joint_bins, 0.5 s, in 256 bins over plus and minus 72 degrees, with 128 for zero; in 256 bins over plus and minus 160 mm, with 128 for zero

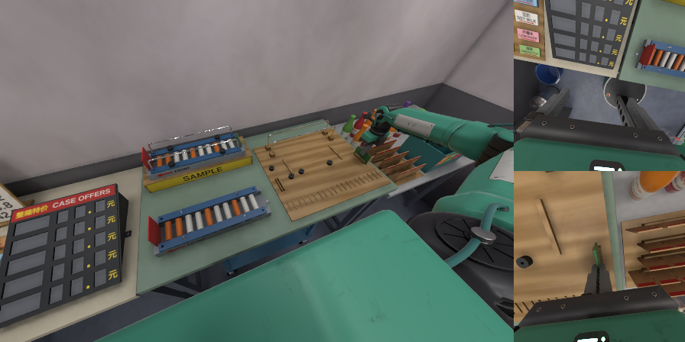R joints 68 80 -86 68 -87 72 -12, 491 -740 896, 0 0 -100, -1 -100 0, 3. L joints 19 104 -1 132 112 -95 41, 352 412 1174, 0 0 -100, 0 -100 0, 110. Torso joints 690. Base. Head -22 50. Camera 125 -30 1477, 60 -24 -77, -37 -93 0

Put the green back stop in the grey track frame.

133 132 132 137 125 136 134 0 128 128 128 128 128 128 128 255 128 128 128 128 128 128
